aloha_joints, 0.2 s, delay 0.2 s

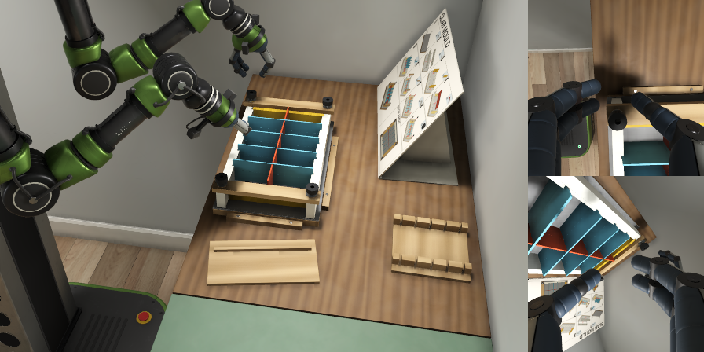R joints -36 5 117 -8 -81 -91, 469 140 1055, 11 74 -66, -80 46 39, 33, tips 0 -25 145, 12 25 147, -12 24 147. L joints 27 -2 123 10 -80 142, 458 431 1003, 2 29 -96, 99 -12 -2, 33, tips 0 25 146, 12 -24 146, -12 -25 146. Torso joints 711. Base. Camera 730 -963 1833, -13 75 -64, 99 17 0
[0.468, -0.036, 2.142, 0.166, -1.390, 2.475, 0.26, 0.000, 0.025, 0.146, 0.012, -0.024, 0.146, -0.012, -0.025, 0.146, -0.636, 0.086, 2.039, -0.137, -1.418, -1.586, 0.26, 0.000, -0.025, 0.145, 0.012, 0.025, 0.147, -0.012, 0.024, 0.147, 0.711, 0.000, 0.000, 0.000]

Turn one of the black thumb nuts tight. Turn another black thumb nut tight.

[0.475, -0.059, 2.122, 0.195, -1.334, 2.884, 0.26, 0.000, 0.024, 0.146, 0.012, -0.024, 0.146, -0.012, -0.024, 0.146, -0.646, 0.071, 2.027, -0.181, -1.385, -2.326, 0.26, 0.000, -0.025, 0.145, 0.012, 0.025, 0.147, -0.012, 0.024, 0.147, 0.711, 0.000, 0.000, 0.000]
